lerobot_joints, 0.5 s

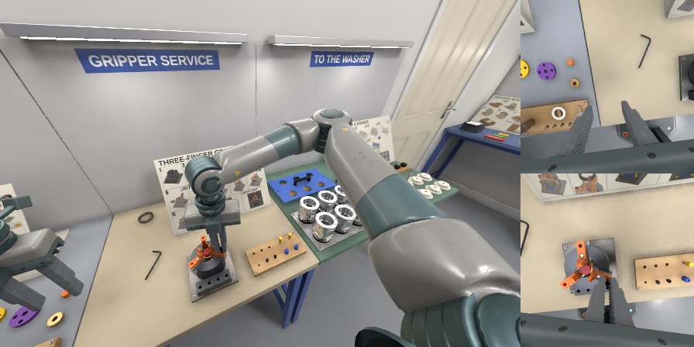R joints 99 25 -97 124 -85 83 -67, 456 -53 117, 0 0 -100, -26 -97 0, 8. L joints 104 61 -95 130 -81 91 -111, 460 295 161, 0 0 -100, 0 -100 0, 54. Torso joints 664. Base. Camera 136 -35 587, 75 -34 -57, -41 -91 0
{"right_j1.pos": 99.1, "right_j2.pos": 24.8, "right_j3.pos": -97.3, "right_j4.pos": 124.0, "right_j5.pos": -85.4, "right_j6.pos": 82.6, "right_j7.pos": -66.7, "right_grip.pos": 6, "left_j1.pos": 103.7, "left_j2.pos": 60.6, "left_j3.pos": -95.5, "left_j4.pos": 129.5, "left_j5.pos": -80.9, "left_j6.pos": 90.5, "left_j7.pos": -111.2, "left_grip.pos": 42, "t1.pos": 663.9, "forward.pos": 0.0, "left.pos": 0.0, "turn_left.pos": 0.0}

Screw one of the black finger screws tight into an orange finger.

{"right_j1.pos": 98.1, "right_j2.pos": 24.7, "right_j3.pos": -97.9, "right_j4.pos": 124.1, "right_j5.pos": -86.8, "right_j6.pos": 82.2, "right_j7.pos": -66.5, "right_grip.pos": 0, "left_j1.pos": 103.7, "left_j2.pos": 60.6, "left_j3.pos": -95.5, "left_j4.pos": 129.5, "left_j5.pos": -80.9, "left_j6.pos": 90.5, "left_j7.pos": -111.2, "left_grip.pos": 42, "t1.pos": 663.9, "forward.pos": 0.0, "left.pos": 0.0, "turn_left.pos": 0.0}
